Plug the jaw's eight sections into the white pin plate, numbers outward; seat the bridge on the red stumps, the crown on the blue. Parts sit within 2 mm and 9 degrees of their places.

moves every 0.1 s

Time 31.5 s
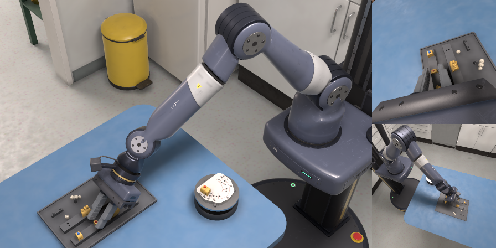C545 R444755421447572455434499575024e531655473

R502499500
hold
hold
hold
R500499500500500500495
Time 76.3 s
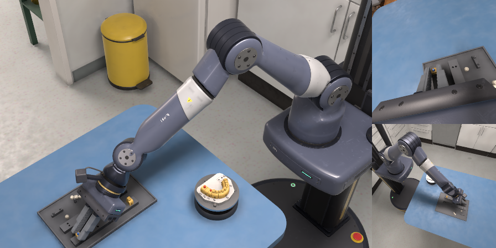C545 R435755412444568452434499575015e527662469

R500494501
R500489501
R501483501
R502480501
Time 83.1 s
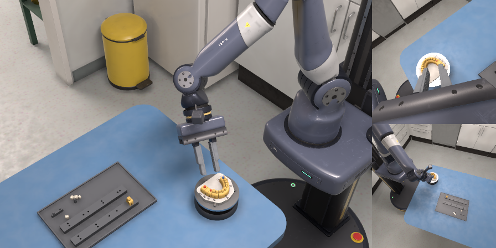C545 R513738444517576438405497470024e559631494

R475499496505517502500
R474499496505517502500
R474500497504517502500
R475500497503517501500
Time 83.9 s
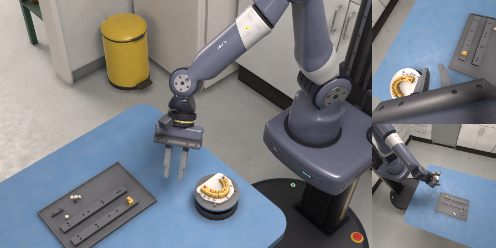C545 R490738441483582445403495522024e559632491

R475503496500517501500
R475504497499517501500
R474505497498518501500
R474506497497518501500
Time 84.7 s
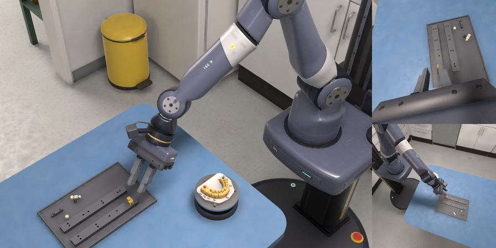C545 R467745437457579456427497568024e548638484

R486515498499510500500
R493509500499505500500
R498503501
R500500501500501500500
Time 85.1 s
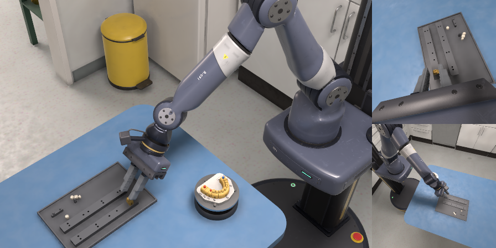C545 R463749437453578459433499575024e544641482

hold
hold
R501507500
R501515500
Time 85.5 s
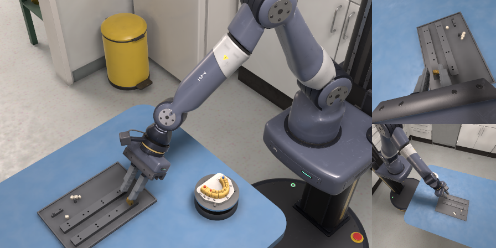C545 R463750437453578460434499575024e543641482

R501516500
R500511501
R501505501
R501501501
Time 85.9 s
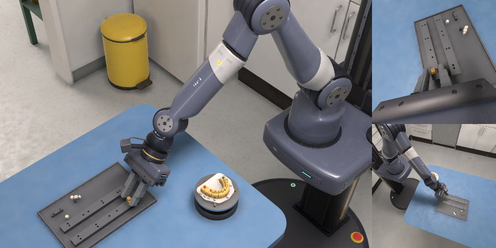C545 R463756437453579460434499575024e540644480

hold
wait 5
R501499500500500500495
hold
R501499501500500500495
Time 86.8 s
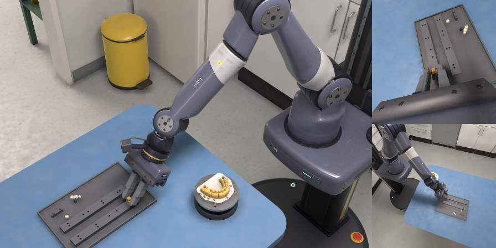C545 R463756437453579460434499575019e541644480

hold
R500499501500500500495
hold
R500500500500500500495
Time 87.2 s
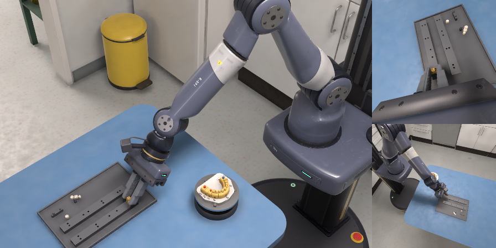C545 R463755437453579460434499575015e541644480

R501500500500500500504
hold
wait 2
R500495501
R500489501
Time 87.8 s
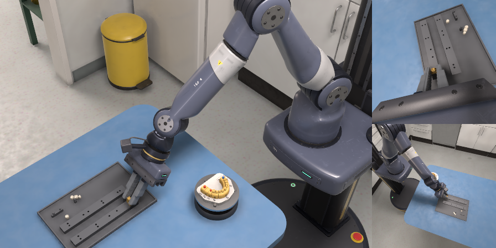C545 R463755437453579460434499575015e541643480

R501483501
R502480501500499500500
R507477502501494501500
R514475503502490502500
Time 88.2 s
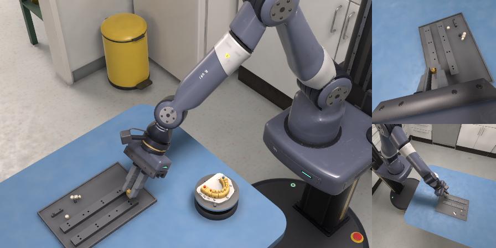C545 R464748437454579459433498574015e546640483

R520477504503486502500
R523482505504484502500
R524486505504483501500
R524489505504482500500
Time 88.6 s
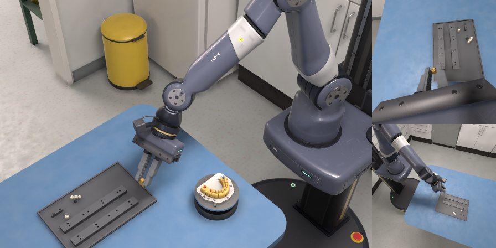C545 R474738439461580454417492555015e555634487

R524491505504482500500
R523493505503482500500
R523494505503482500500
R524495505503482499500
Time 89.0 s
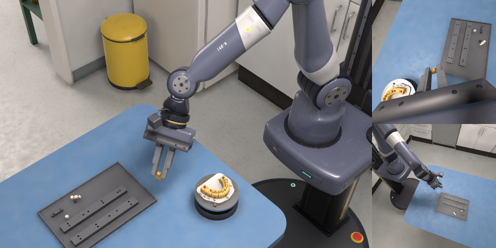C545 R482736441473582450406489533015e559632491

R524495504502483499500
R523496505502483499500
R523497505502482499500
R523498505501482499500
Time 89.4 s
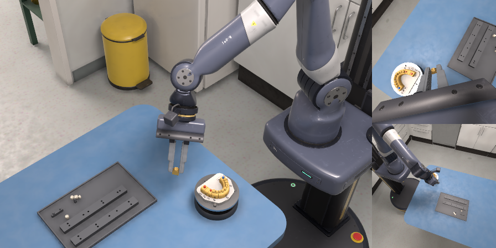C545 R493734443487585448401490507015e563630493

R523499505500482499500
R523499505500482499500
R523499505500482498500
R522500505500483497500
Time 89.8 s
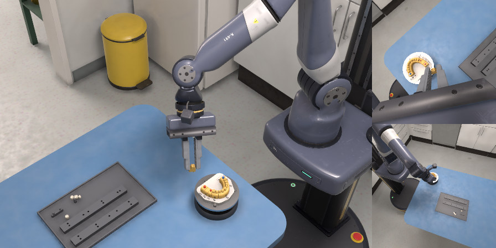C545 R503734444503585448402491480015e564630494

R522501505499483497500
R522502505498482497500
R522503504498482496500
R522504504498483495500
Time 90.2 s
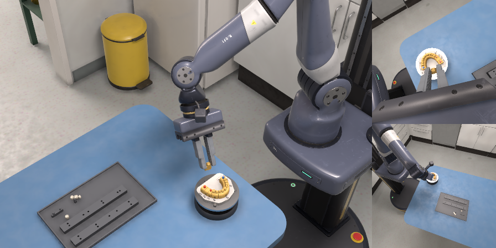C545 R514735447523583450412495452015e562630493

R521506504497484494500
R518507504497486494500
R510505503499492496500
R504501501500497499500
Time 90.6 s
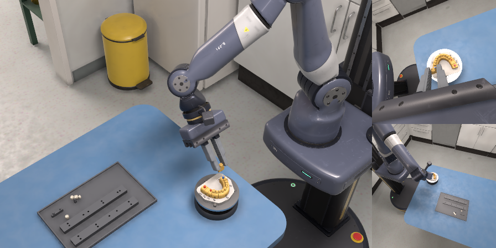C545 R521737448538579453423500436015e557632492

hold
hold
R500508501
R500515501
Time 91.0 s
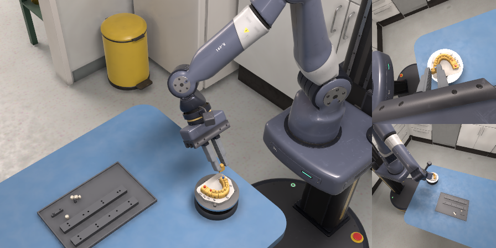C545 R521739448539580453424499436015e557633492

R500514500
R500509500
R501506500
R501503500
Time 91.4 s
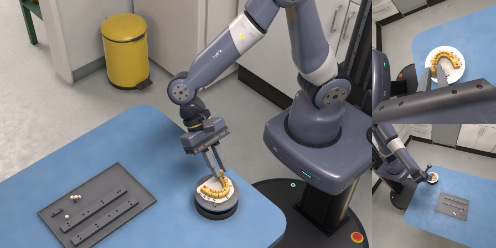C545 R521743448539580453423499436015e553634491

R501502500
R500503500
hold
hold
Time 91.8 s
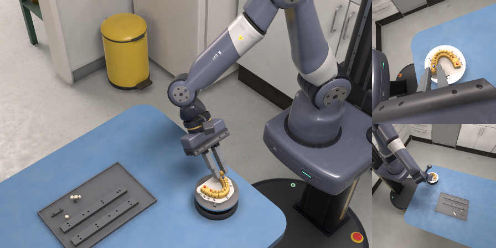C545 R521745448539580453423500436015e553635490

hold
R501504500
R501507500
R501505500
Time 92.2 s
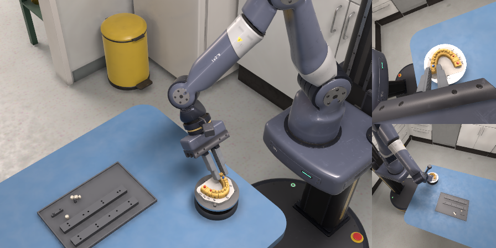C545 R521746448539580453423499436015e552635490

hold
hold
R501501500500500500521
hold
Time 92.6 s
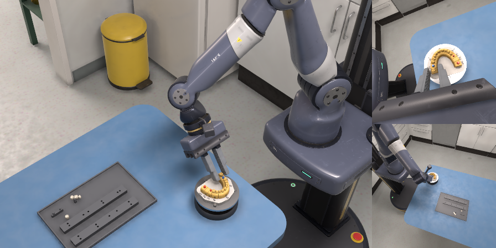C545 R521747448539580453423499436026e551635490

hold
hold
hold
hold
R500497501
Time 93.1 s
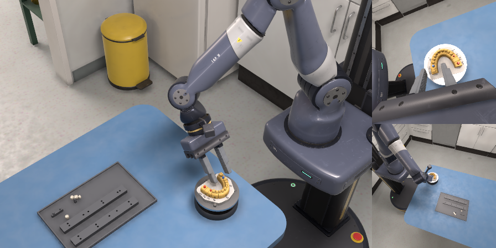C545 R521747448539580453423499436036e551635490

R500492501
R500487500
R500483500
R492484500500502500500
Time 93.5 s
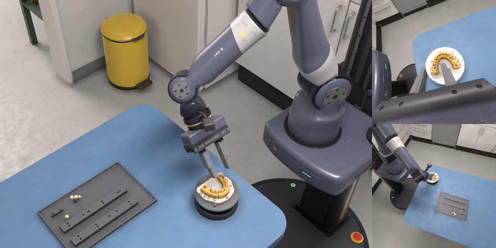C545 R521741448538580453423499436036e555633491

R478488499499506500500
R464492498499509500500
R454494497500511499500
R447496496500512499500
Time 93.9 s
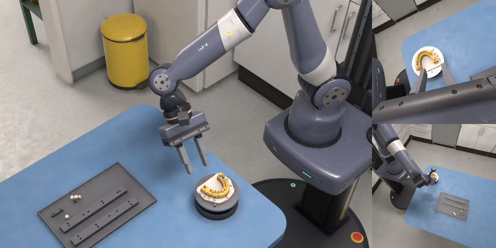C545 R504737447532579448415500448036e550636492

R444498496500512499500
R444499496499512499500
R445501496499511499500
R444502496499511499500
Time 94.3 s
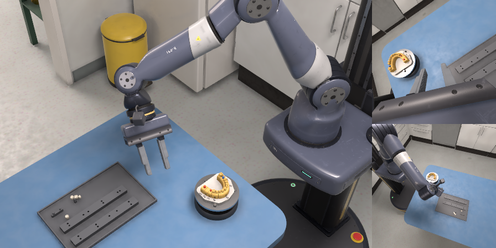C545 R482737445525578443408501461036e537644491

R444503496498511499500
R445505496498510500500
R445506496498510500500
R445508496498510501500
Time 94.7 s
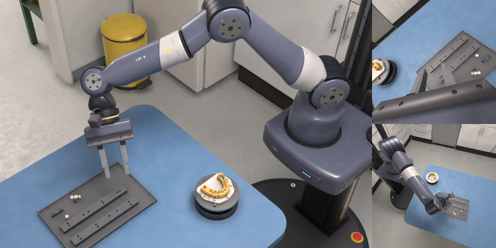C545 R455740444516576437403502477036e523657491

R446510496498509501500
R449513496498508502500
R455516497498507502500
R464517497498506502500
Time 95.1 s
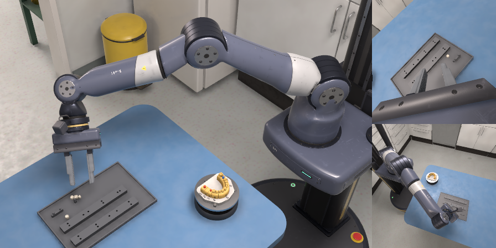C545 R434746442508575434401500488036e511676491

R475517498498504501500
R486513499498503501500
R495506500
hold
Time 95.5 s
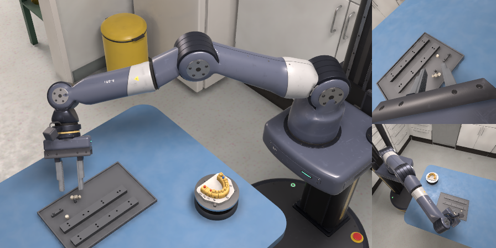C545 R428751442505574433400499491036e507686491

hold
R501512500
R502524500500501500500
R502522500
R502512501
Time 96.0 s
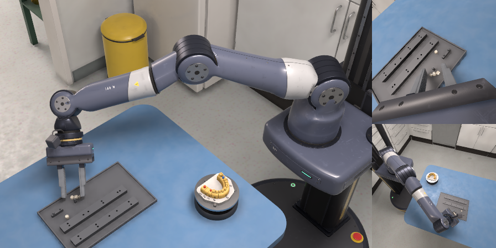C545 R428758442505574432400499492036e506688491

R501505501
hold
R501499500
hold
hold
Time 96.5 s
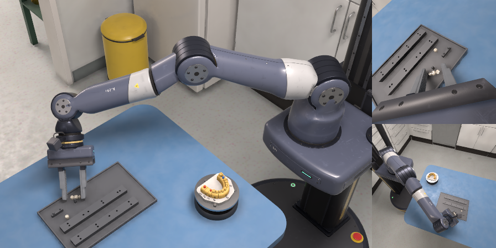C545 R428759442505574432400499492036e506689491

R502499500
hold
R502498501
hold
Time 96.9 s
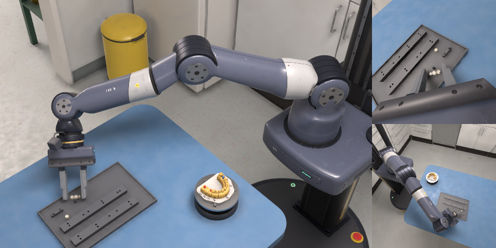C545 R429759442505574432400499492036e506688491

hold
R501500500
hold
hold
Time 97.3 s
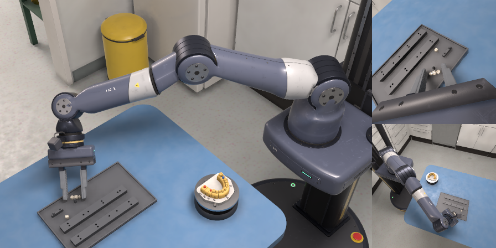C545 R429759442505574432400499492036e506688491

R501499500500500500497
hold
R501499500500500500497
hold
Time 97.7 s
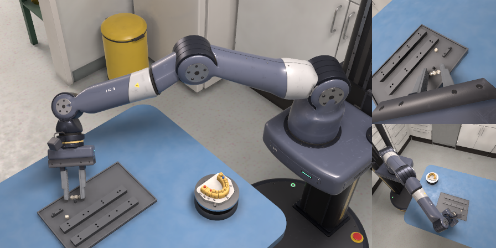C545 R429759442505574432400499492030e506688490

R501499501500500501497
hold
R501499500500500500497
R501499500
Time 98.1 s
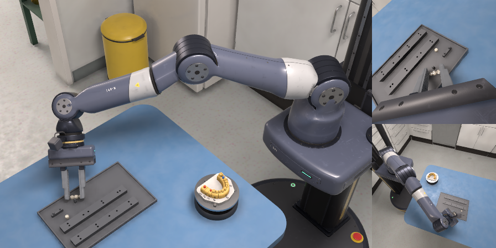C545 R429759442504574432400499492027e506688491

hold
hold
R501499500500500500497
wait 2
R501494501
R501489501
R501483501
